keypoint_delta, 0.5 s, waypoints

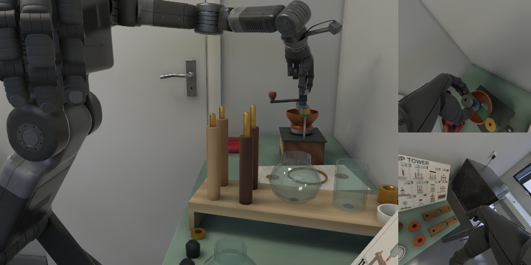R -110 29 278, 0 100 0, 36 0 -93, 96, tips 15 -12 123, 21 106 124, 4 106 125, -13 107 122, -28 104 102. L 306 148 1003, 1 100 0, -46 1 -89, 35, tips 15 -22 124, 24 -71 125, 6 -72 125, -10 -41 66, -22 -39 60. Base. Camera 377, -1 26 96, 100 3 0

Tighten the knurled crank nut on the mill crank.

R500500500 L501500498526501506468501499t500495500i500505500m500504500r500500500l500500500 B500500500
